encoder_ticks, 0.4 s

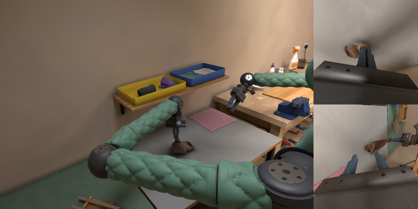R joints 87 77 -88 118 126 -62 31, 640 -319 259, 0 71 -71, 0 71 71, 50. L joints 84 36 -86 110 85 -91 32, 716 58 178, 1 -1 -100, 66 75 0, 4. Torso joints 654. Camera -49 678 856, 75 -50 -43, -57 -82 -6
3039,2924,1047,3388,3483,1342,2397,50,3004,2458,1067,3298,3013,1011,2416,4,654

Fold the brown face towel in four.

3039,2924,1047,3388,3483,1342,2397,50,3042,2477,1099,3329,3064,971,2238,0,654
